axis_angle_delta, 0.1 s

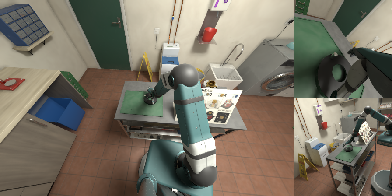R 531 305 38, 0 0 -100, 86 52 0, 96, tips 15 -37 107, 21 130 107, 4 130 108. Base. Camera 9 193 796, 55 15 -82, 27 -96 0

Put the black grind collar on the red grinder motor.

position: 0.0 -0.1 -1.4; rotation: 0.41 -0.91 -0.10 0.1; thumb: 0.0 0.0 0.0; index: 0.0 0.0 0.0; middle: 0.0 0.0 0.0
base: 0.0 0.0 0.0
